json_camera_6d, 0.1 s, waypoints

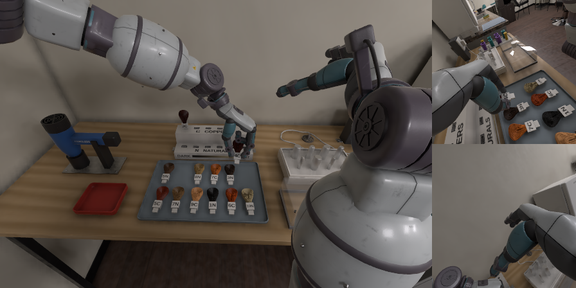R 195 -146 399, -37 -23 90, 80 -57 18, 119, tips 21 -14 152, 30 130 154, 6 130 155. L 73 29 652, -5 89 46, -100 -7 2, 8, tips 22 -38 153, 23 -78 155, 9 -55 81. Camera 541, 0 -77 -63
{"right": {"position": [0.195, -0.146, 0.399], "rotation": [-0.472, -0.788, -0.394, 0.802, -0.570, 0.179], "gripper": 0.119, "thumb": [0.021, -0.014, 0.152], "index": [0.030, 0.130, 0.154], "middle": [0.006, 0.130, 0.155]}, "left": {"position": [0.073, 0.029, 0.652], "rotation": [-0.048, 0.456, -0.888, -0.998, -0.067, 0.019], "gripper": 0.008, "thumb": [0.022, -0.038, 0.153], "index": [0.023, -0.078, 0.155], "middle": [0.009, -0.055, 0.081]}}

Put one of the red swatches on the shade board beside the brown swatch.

{"right": {"position": [0.195, -0.146, 0.399], "rotation": [-0.473, -0.789, -0.393, 0.804, -0.569, 0.175], "gripper": 0.119, "thumb": [0.021, -0.014, 0.152], "index": [0.030, 0.130, 0.154], "middle": [0.006, 0.130, 0.155]}, "left": {"position": [0.033, -0.021, 0.650], "rotation": [-0.048, 0.678, -0.734, -0.998, -0.064, 0.007], "gripper": 0.000, "thumb": [0.023, -0.049, 0.150], "index": [0.024, -0.068, 0.152], "middle": [0.009, -0.056, 0.080]}}
